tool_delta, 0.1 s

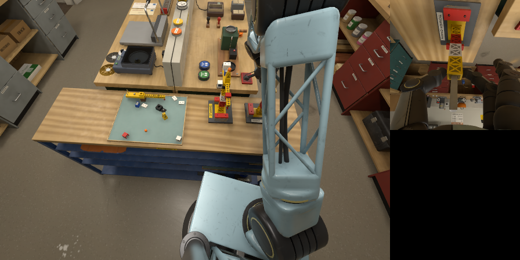R 398 652 610, 53 85 -4, 7 0 100, 34, tips 0 -31 176, 30 95 176, 0 27 177, -30 94 177. Base. Camera 1700, 0 87 49, 100 0 0

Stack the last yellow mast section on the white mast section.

R500500500500500500514t500494500i500518490m500507500r500521488 B500500500
